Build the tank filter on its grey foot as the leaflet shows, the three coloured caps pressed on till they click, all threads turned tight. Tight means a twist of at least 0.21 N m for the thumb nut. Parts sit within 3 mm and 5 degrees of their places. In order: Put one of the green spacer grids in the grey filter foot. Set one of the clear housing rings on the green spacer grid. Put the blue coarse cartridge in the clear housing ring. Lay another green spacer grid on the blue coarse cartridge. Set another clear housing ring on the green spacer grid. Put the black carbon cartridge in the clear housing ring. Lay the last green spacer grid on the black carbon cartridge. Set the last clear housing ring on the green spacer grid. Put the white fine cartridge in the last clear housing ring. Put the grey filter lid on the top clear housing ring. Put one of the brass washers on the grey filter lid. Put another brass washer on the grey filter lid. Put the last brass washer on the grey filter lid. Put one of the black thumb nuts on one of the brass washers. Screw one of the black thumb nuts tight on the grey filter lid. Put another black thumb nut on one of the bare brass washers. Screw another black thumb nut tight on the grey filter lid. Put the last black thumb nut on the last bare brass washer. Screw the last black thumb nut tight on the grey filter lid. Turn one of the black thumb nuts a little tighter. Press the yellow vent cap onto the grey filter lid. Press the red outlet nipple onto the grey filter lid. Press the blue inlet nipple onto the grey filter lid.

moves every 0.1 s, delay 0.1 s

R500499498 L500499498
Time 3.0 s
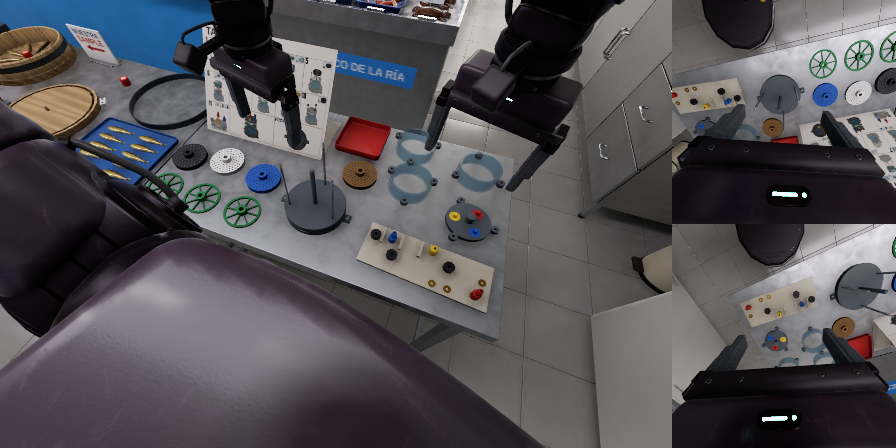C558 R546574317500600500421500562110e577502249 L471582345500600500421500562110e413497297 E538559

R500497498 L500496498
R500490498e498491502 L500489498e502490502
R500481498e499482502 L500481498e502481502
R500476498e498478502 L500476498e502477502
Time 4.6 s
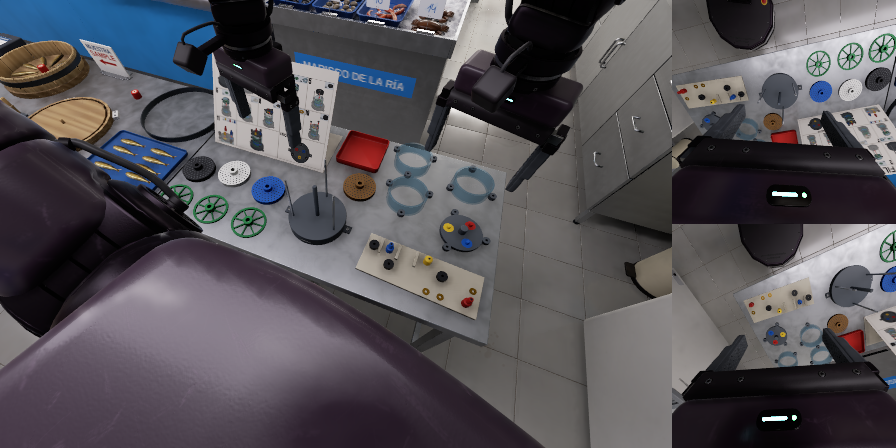C558 R546574317500600500421500562110e577502248 L471582346500600500421500562110e413498298 E538559

B506509538
B507512548
B508514556
B509516563
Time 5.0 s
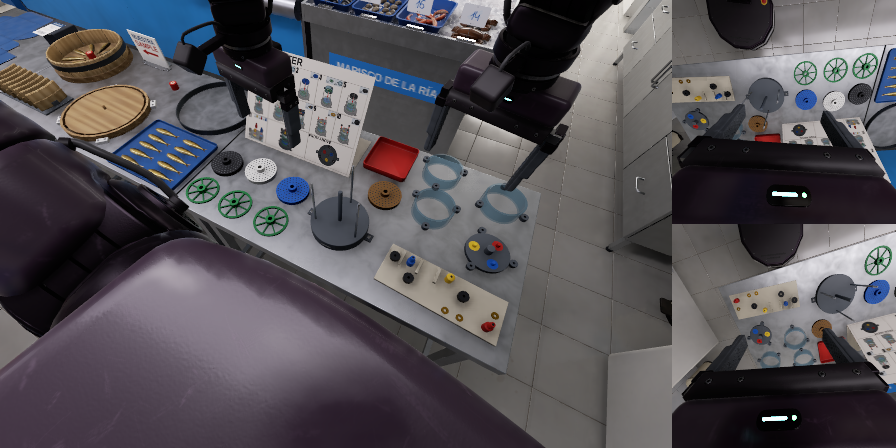C558 R546575317500600500421500562110e577502246 L470582346500600500421500562110e414498299 E538559

B509517570
B510518574
B510519577
B510519577
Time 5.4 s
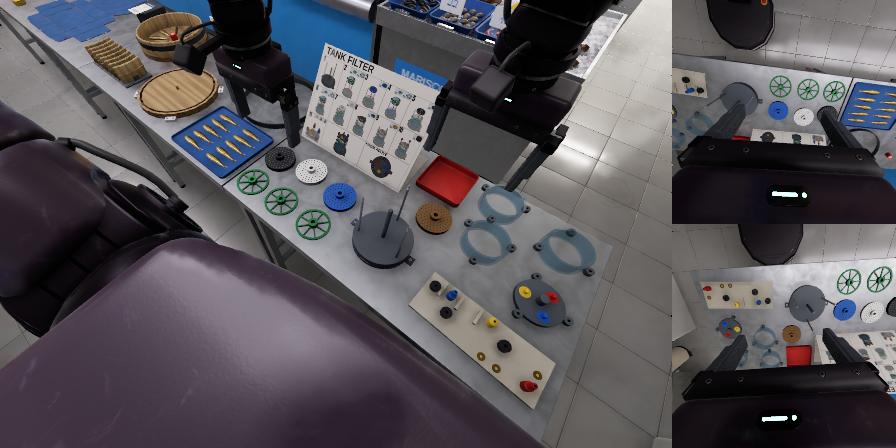C558 R546574317500600500421500562110e578502245 L470582345500600500421500562110e415498299 E538559

B510518575
B510518573
B510517568
B509515562
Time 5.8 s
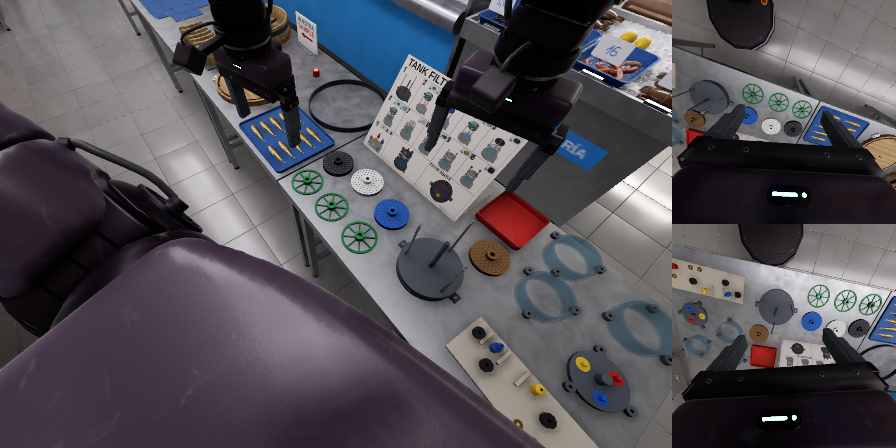C558 R546575317500600500421500562110e578502245 L471582345500600500421500562110e415498298 E538559

B508513555
B506511546
B505508535
B503506524
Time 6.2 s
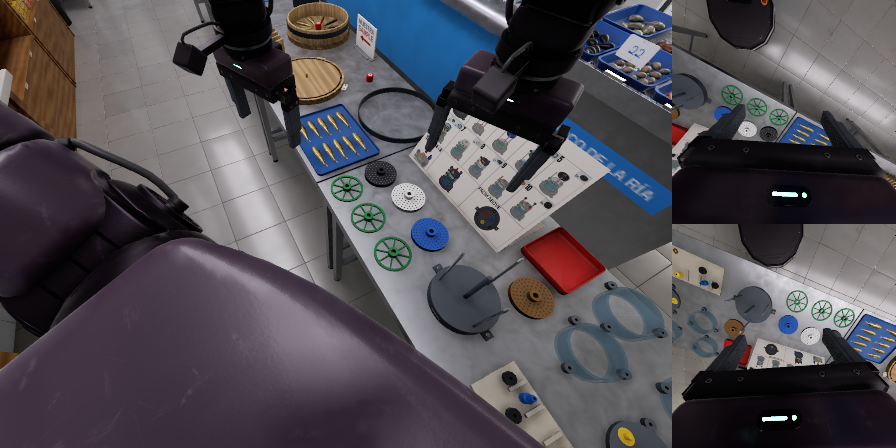C558 R546574317500600500421500562110e578502246 L471582345500600499421501562110e414498297 E538559

B502503512
hold
hold
hold
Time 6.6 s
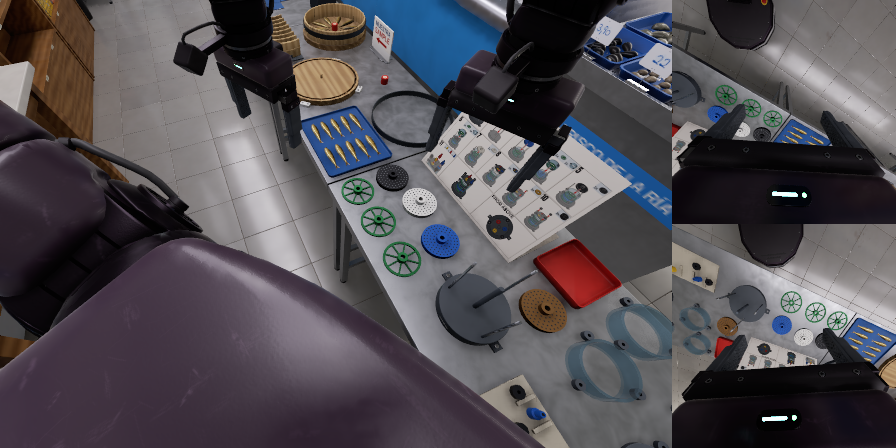C558 R546574317500600500421500562110e577502248 L471582345500600500421500562110e413497297 E538559

hold
hold
E498500
R500499498 E483500
